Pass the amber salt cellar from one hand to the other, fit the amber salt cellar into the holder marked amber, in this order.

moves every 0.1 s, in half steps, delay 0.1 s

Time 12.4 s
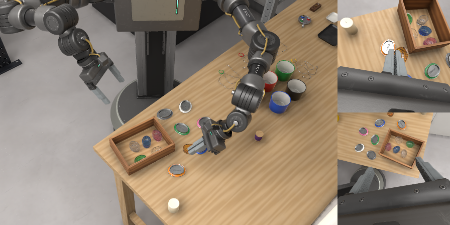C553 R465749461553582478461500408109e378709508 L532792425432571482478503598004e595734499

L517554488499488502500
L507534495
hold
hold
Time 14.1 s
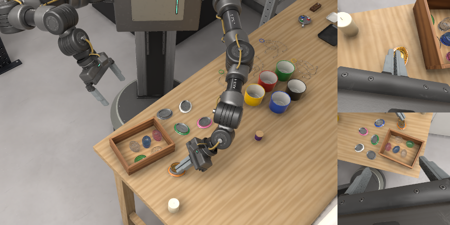C553 R465749461553582478461500408109e378708508 L519805417433571479474504596003e574741495

L500508500
hold
hold
L500502500500500500510
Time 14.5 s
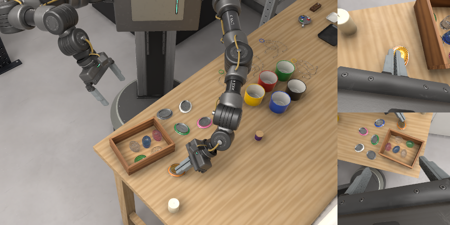C553 R465749461553582478461500408109e378708508 L519807417433571479474504596003e573742495

L500502500500500500506
hold
hold
L500496500
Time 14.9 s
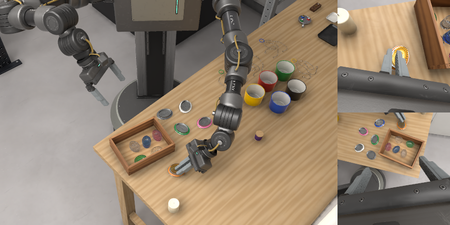C553 R465749461553582478461500408109e378708508 L519807417433571479474504596009e573742495

L506484502
L512468504
L522448507
L529434508500500500540
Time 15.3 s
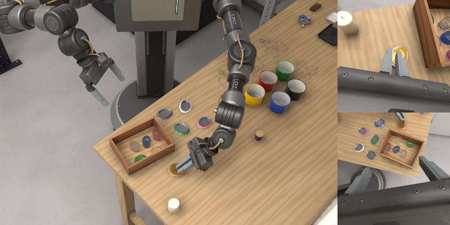C553 R465749461553582478461500408109e378708508 L521801417433571479473504596009e578739495

L534424512500500500540
L534420512500500500540
L530434511500500500540
L519454508501500498540
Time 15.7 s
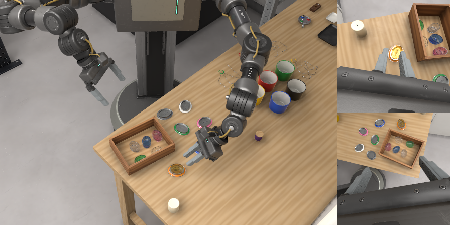C553 R465749461553582478461500408109e378708508 L527788419433571478473504596033e587732497

L509478505500502500530
hold
L500500500502500501500
L500500500
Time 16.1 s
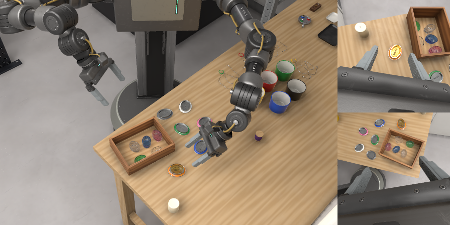C553 R465749461553582478461500408109e378708508 L529784420433571479474504596070e590729497

hold
hold
hold
hold
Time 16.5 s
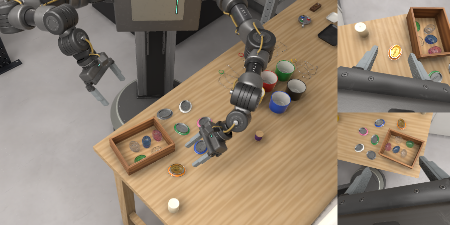C553 R465749461553582478461500408109e378708508 L529784420433571479473503596070e590729497

hold
hold
hold
hold
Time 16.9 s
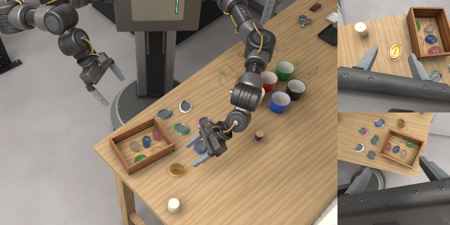C553 R465749461553582478461500408109e378708508 L529784420433571479473503596070e590729497

done
